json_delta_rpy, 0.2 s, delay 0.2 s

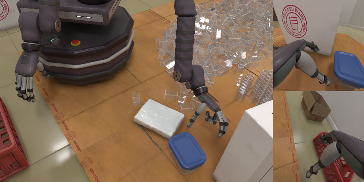R 533 27 251, 0 0 -100, 100 0 0, 114, tips 15 -24 137, 21 109 141, 4 109 141, -13 110 136, -28 111 118. L 511 707 97, 67 -11 -73, -36 -91 -19, 113, tips 15 21 138, 24 -106 141, 7 -107 140, -9 -32 70, -22 -32 62. Camera 1126 530 895, -70 -13 -70, -18 98 0

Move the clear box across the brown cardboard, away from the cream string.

{"left": {"position": {"x": 9.8, "y": -8.0, "z": 7.9}, "rotation": {"roll": -0.8, "pitch": 3.2, "yaw": 7.2}, "grip": 1.00}}
